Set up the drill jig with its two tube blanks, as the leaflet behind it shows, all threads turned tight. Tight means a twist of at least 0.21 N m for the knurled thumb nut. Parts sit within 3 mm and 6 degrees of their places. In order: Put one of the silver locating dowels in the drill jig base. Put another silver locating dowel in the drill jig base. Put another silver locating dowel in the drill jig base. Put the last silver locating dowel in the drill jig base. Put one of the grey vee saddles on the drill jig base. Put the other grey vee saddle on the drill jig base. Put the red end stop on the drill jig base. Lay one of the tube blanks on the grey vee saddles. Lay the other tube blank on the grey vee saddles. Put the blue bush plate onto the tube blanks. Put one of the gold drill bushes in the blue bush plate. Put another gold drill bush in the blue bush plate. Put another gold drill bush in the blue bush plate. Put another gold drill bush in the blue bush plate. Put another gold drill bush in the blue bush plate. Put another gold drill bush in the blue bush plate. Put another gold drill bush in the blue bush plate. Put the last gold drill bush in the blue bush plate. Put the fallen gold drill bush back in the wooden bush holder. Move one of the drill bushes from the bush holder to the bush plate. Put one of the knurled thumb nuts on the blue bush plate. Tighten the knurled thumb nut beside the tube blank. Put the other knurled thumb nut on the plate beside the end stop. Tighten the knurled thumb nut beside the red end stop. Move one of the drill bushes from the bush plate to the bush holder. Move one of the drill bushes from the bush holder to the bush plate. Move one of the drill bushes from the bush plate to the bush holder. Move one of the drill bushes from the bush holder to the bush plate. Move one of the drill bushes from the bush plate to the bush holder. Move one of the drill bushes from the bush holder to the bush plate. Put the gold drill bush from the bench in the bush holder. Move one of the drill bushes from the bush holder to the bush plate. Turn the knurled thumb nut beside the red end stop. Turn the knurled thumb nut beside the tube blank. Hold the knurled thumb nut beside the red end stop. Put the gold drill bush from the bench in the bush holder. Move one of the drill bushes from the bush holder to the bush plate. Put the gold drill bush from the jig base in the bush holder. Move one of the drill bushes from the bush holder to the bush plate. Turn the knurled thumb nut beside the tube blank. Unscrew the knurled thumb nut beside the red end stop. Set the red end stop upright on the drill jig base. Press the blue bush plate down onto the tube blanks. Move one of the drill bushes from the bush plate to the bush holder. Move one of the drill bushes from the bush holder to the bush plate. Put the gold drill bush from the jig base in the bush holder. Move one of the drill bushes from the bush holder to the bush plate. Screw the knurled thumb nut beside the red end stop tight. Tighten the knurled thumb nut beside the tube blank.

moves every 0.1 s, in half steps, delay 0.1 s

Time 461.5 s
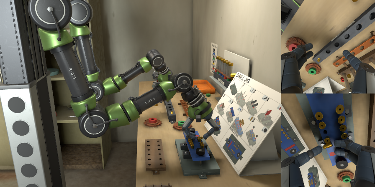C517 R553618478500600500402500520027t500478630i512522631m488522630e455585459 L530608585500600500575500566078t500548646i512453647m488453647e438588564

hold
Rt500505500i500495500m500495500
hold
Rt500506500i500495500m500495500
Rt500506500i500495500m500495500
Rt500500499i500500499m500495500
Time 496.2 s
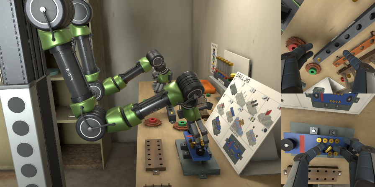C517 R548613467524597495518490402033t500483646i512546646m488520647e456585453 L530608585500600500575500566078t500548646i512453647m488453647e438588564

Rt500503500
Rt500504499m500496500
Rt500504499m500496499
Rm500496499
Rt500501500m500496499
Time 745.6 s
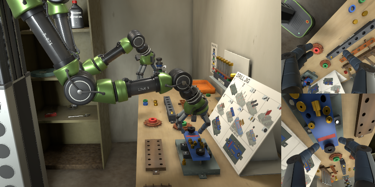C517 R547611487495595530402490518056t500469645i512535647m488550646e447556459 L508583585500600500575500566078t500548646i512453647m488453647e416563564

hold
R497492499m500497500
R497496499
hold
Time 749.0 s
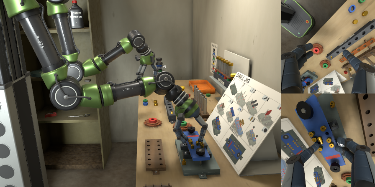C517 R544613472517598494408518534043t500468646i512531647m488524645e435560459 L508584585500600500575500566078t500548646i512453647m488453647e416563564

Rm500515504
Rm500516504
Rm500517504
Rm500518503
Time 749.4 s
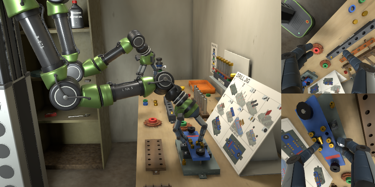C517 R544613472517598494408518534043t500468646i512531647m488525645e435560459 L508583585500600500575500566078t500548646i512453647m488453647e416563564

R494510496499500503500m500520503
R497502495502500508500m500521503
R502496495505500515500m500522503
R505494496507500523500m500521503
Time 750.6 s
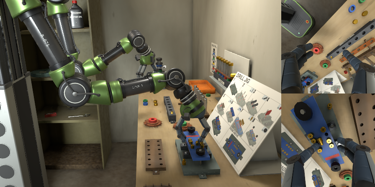C517 R544613471500600500406500535047t500468646i512531647m488532647e443557459 L508583585500600500575500566078t500548646i512453647m488453647e416563564

hold
hold
R496498500
hold
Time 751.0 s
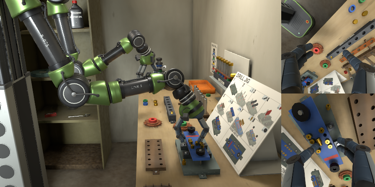C517 R543613471500600500406500535046t500468646i512531647m488531647e442558459 L508583585500600500575500566078t500548646i512453647m488453647e416563564

hold
hold
hold
R497498499497500493500
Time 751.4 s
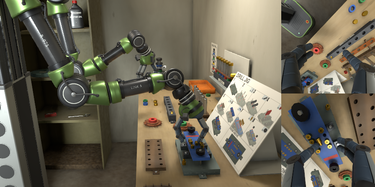C517 R543613471500600500406500535046t500468646i512531647m488531647e442558459 L508583585500600500575500566078t500548646i512453647m488453647e416563564

R497494499494500487500
R496490497496500486500
R494484492
R489486485
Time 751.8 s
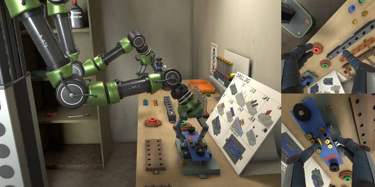C517 R543613471505600498406505535046t500468646i512531647m488531647e439558459 L508583585500600500575500566078t500548646i512453647m488453647e416563564

R484488476499500498500
R482494471
R482500466
R486506469
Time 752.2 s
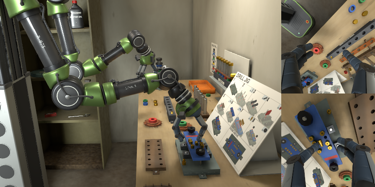C517 R542611469506600498407507535046t500468645i512531647m488531647e437559458 L508583585500600500575500566078t500548646i512453647m488453647e416563564

R489510476
R492514484
R494514492
R496512497
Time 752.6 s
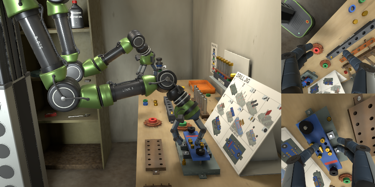C517 R540612465507600498407507535046t500468645i512531647m488531647e434560457 L508583584500600500575500566078t500548646i512453647m488453647e416563564

R497508504
R498504510
R500500513
R499500516
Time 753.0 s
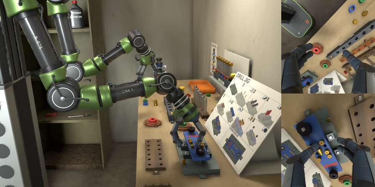C517 R539614465506600498407507535046t500468645i512531647m488531647e434560457 L508583584500600500575500566078t500548646i512453647m488453647e416563564

R499498516
R498500519
R498498519
R498500519
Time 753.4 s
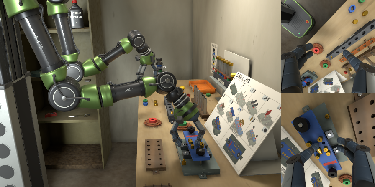C517 R540614467506600498407507535046t500468645i512531647m488531647e435560457 L508583584500600500575500566078t500548646i512453647m488453647e416563564

R497498517
hold
R498498505
hold
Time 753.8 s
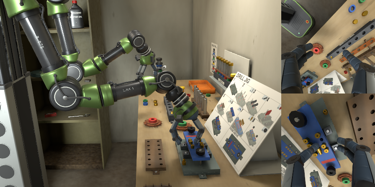C517 R539614470506600498406507535046t500468645i512531647m488531647e435560458 L508583585500600500575500566078t500548646i512453647m488453647e416563564

hold
hold
hold
hold
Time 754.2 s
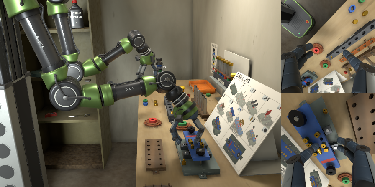C517 R539614470506600498407507535046t500468645i512531647m488531647e435560458 L508583584500600500575500566078t500548646i512453647m488453647e416563564

hold
R498498505
R498498510
R498498514
R499500516
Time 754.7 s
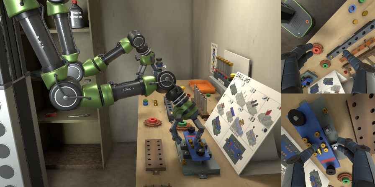C517 R539614471506600498407507535046t500468645i512531647m488531647e435560458 L508583584500600500575500566078t500548646i512453647m488453647e416563564

R499500521
R499498521
R499498522
R499498521
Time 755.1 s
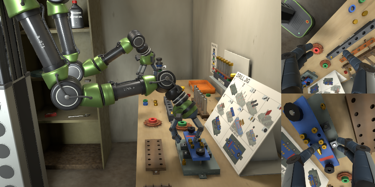C517 R540614474506600498407507535046t500468645i512531647m488531647e436560459 L508583585500600500575500566078t500548646i512453647m488453647e416563564

R497498521
R496498520
R495498518
R493500514
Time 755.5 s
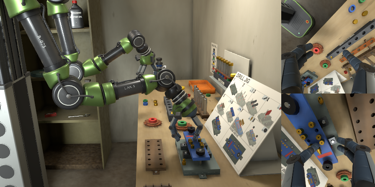C517 R540614477506600498407507535046t500468645i512531647m488531647e436559460 L508583585500600500575500566078t500548646i512453647m488453647e416563564

R491500513
R490500511
R489498510
R490498507
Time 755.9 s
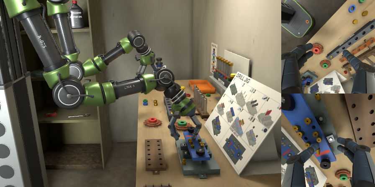C517 R539614479506600498407507535046t500468645i512531647m488531647e436559460 L508583585500600500575500566078t500548646i512453647m488453647e416563564

hold
hold
hold
hold
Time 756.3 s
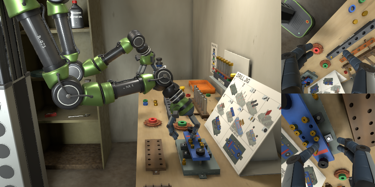C517 R538614480506600498407507535046t500468645i512531647m488531647e435560460 L508583585500600500575500566078t500548646i512453647m488453647e416563564

R496498497
R496494495
R496488495
R496480497
R499472498
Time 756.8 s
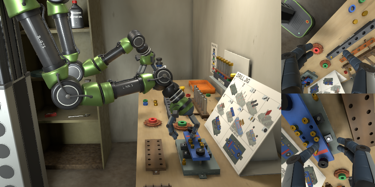C517 R537613480506600498407507535046t500468645i512531647m488531647e435560460 L508583585500600500575500566078t500548646i512453647m488453647e416563564

R502468499
R507464501
R512464501
R516468501
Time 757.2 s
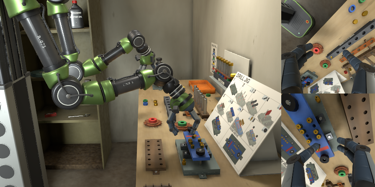C517 R538609480506600498407507535046t500468645i512531647m488531647e436560460 L508583585500600500575500566078t500548646i512453647m488453647e416563564

R516474501
hold
R505490502
hold
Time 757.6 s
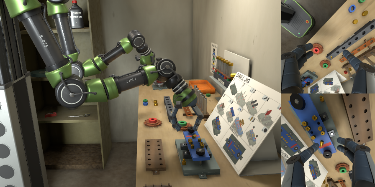C517 R541605480506600498407507535046t500468645i512531647m488531647e438559461 L508584585500600500575500566078t500548646i512453647m488453647e416563564

hold
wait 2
Rt500494502i500506502m500506502
Rt500480503i500520503m500520503
Rt500466502i500533502m500529502
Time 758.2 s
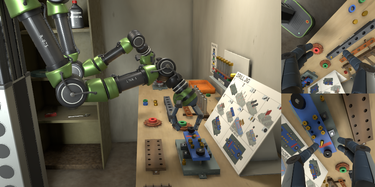C517 R541605480506600498407507535053t500464647i512535648m488535648e439559461 L508583585500600500575500566078t500548646i512453647m488453647e416563564

Rt500467498i500533498m500535498
Rt500477497i500524497
Rt500488497i500512497
hold
